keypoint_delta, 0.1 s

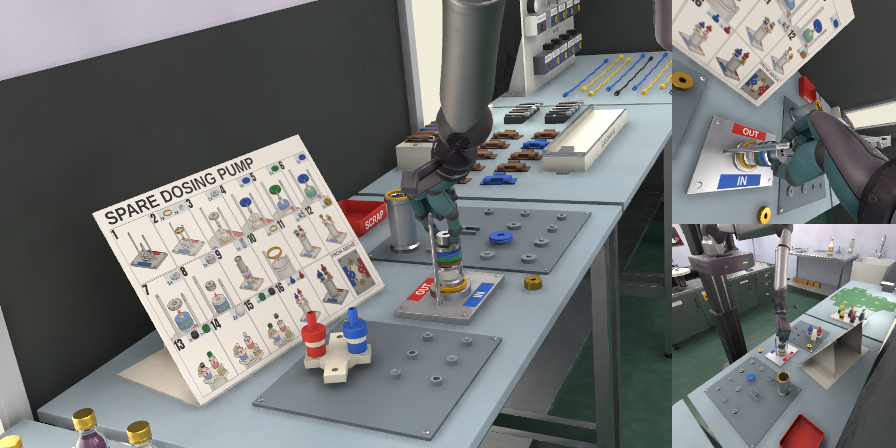R 110 456 1218, 24 95 18, -61 0 79, 13, tips 15 26 124, 16 66 125, 6 44 73, -10 41 65, -21 39 59. Base. Camera 1369, -4 32 95, 99 13 0

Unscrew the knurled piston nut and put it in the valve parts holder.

R503500497495500511496500500t500503500i500498500m500500501r499499501l500500501 B500500500
